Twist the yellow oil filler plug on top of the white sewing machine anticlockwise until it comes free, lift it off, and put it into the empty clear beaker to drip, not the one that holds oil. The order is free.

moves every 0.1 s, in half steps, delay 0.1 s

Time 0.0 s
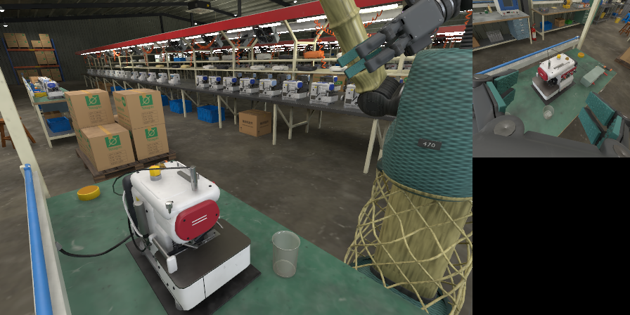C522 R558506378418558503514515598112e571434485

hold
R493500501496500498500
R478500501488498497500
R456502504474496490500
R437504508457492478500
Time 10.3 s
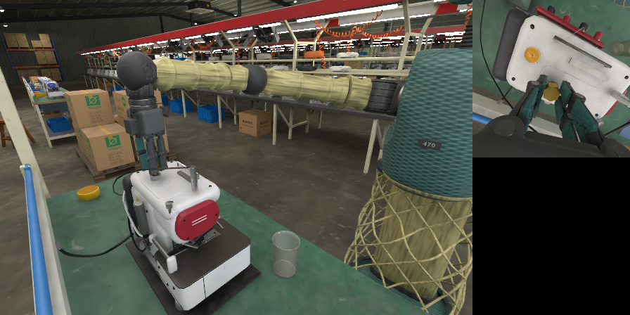C522 R444564396500600500576500436026e516520491

R503474499
R505464498498502504500
R508460497497504507500
R510454498492504518500
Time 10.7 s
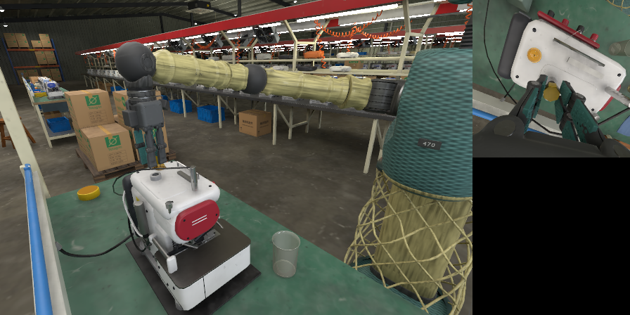C522 R444558396499600499576500435026e516519491

R511454496486506531500
R515454496480506539500
R520456494477506544500
R524456491473506549500
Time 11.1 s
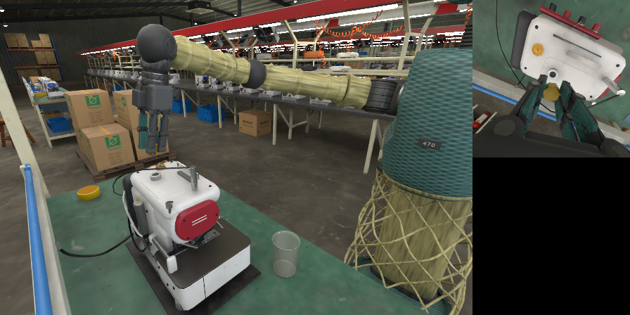C522 R446548395478597490572509431026e517515504

R531456490471506548500e510510582
R554452488473506538500e511508567
R576452483475506526500e509500546
R600466476481504509500e506496525
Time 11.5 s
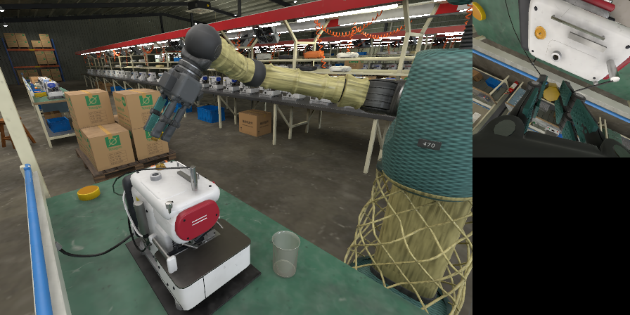C522 R454539393446580474563518425026e519516521

R614488474488504497500e502498510
R617510475491504491500e500500500
R615528476492502489500e499504497
R611544479492500489500e498510499
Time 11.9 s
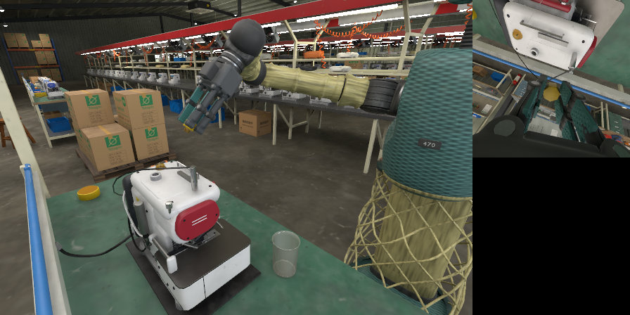C522 R478535388443575467560511421026e520516525

R609556480494500489500e495516496
R601568483497500488500
R594578484501500483500
R588586486510500474500
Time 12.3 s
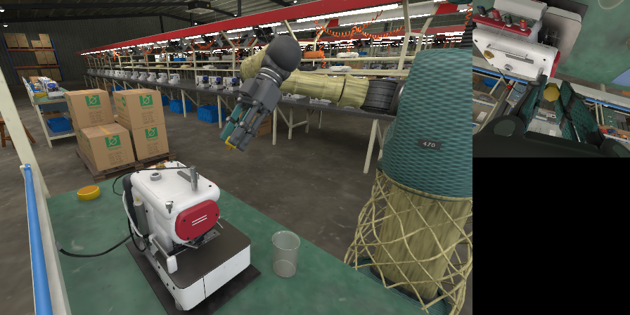C522 R499544385447576463560503420026e519518524

R581590487520500463500e488516455
R573592490527500457500e487520448
R565596493531500457500e488522441
R557600496533500458500e489524433
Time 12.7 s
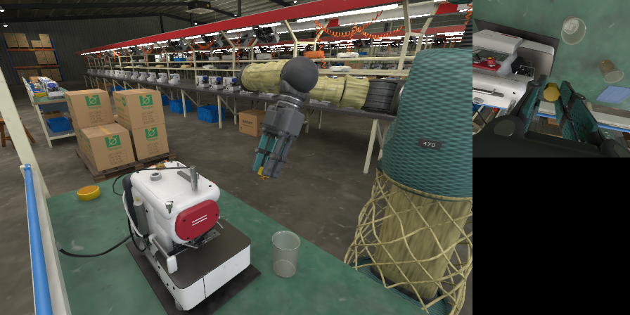C522 R519565382468591473560497420026e517522516

R550602497534500461500e489532438
R537596497528500469500e491538447
R525586498519500478500
R516568499510500487500
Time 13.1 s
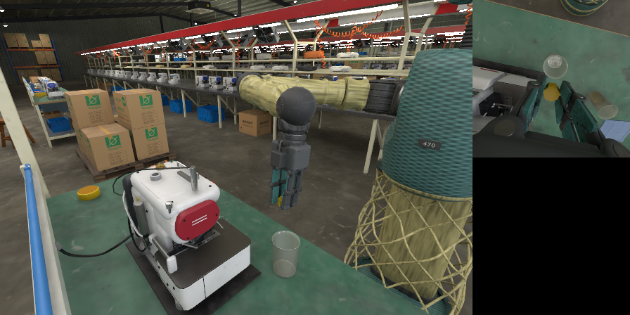C522 R530587381494600495559499419026e515528503

R509550500
R504526500
R502508501500500500500
R500498500
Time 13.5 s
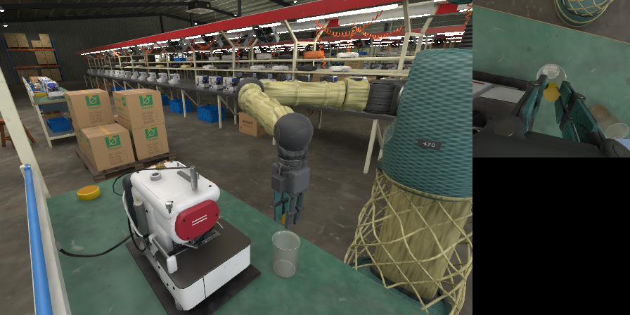C522 R532598381500600500559500419026e514533500

hold
R501500498
R503514499
R503530499
R502544501
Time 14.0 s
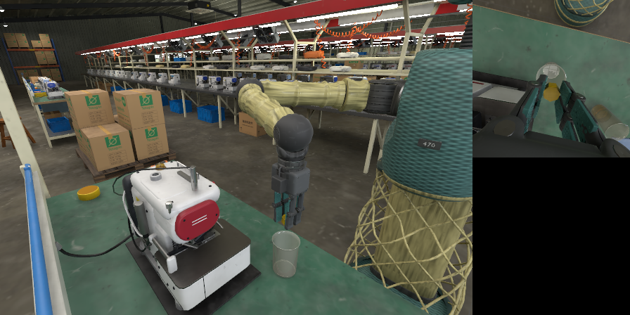C522 R532599381500600500559500419026e514533500

R502552501e499530497
R502550501
R500540500
R500524500
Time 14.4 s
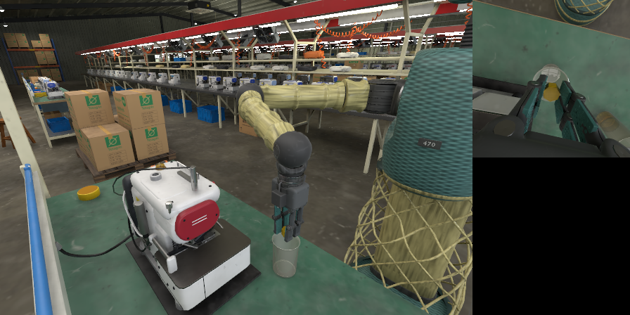C522 R532610381500600500559500419026e514538500

R503512499
R503504499
hold
R500500500
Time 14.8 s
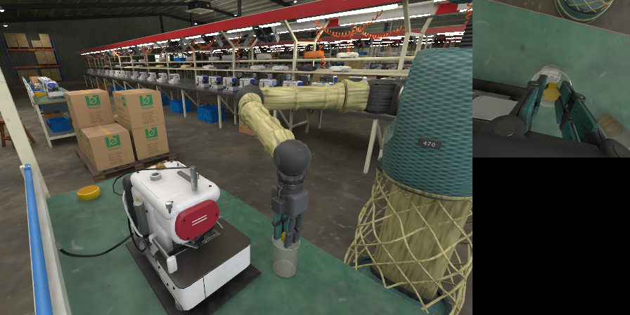C522 R532614381500600500559500419026e514540499

hold
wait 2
R501498498500500500510
hold
hold
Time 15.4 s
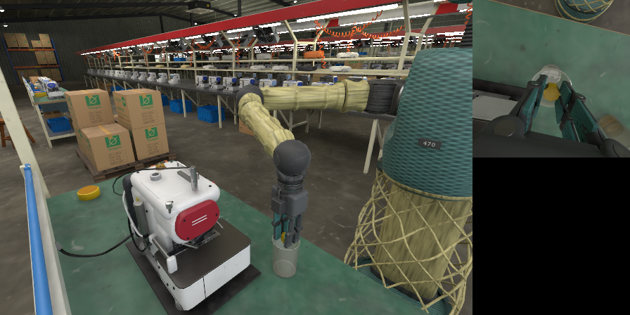C522 R532614381500600500559500419026e514540499

R502500501
R502486501
R502460501499500502500
R504436502491500509523
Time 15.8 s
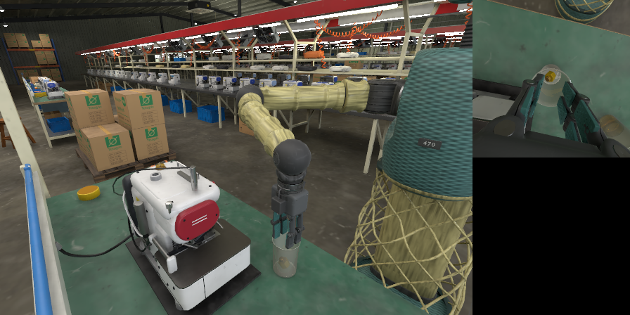C522 R532613382500600500559500419036e514539499

R506424505479500521500e503474546
R511422510470500532540
R513424515463500536533
R517428517463500536532
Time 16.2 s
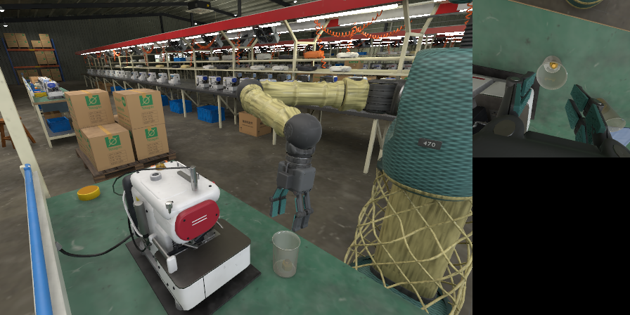C522 R533597383485598486559497419078e515533508

R520436518464500534500e511494561
R522446519471500529511e509500551
R520460518483500518500
R514474513491500509500
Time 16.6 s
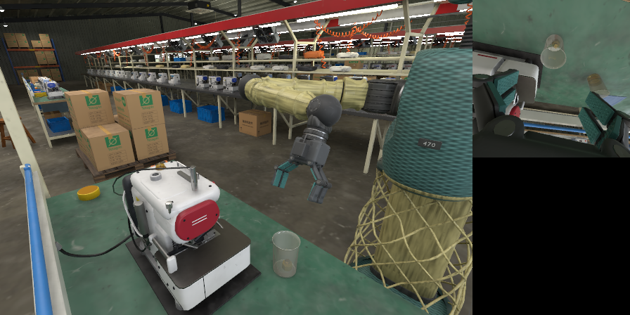C522 R538583387462584462561491421112e517531521

R507488503
hold
hold
hold
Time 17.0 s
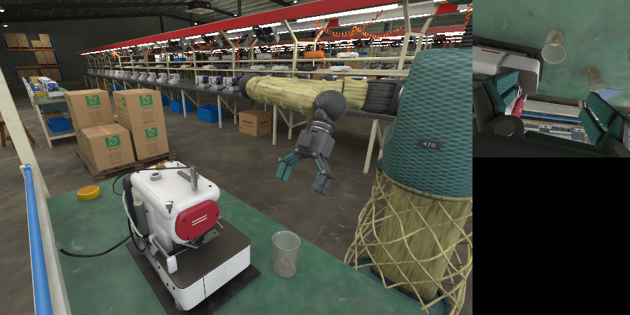C522 R539579389459581458561491421112e518530524

R500500500
hold
hold
R500502500
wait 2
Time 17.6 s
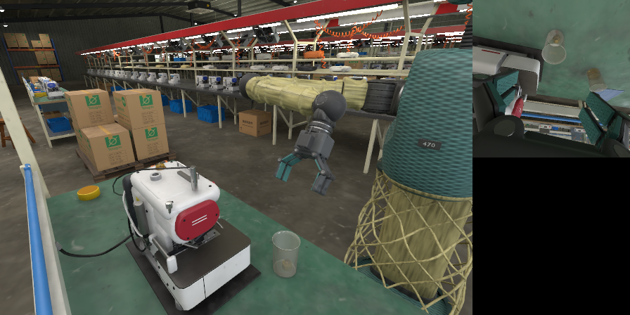C522 R539580389459581459561491421112e518530524

hold
hold
hold
hold
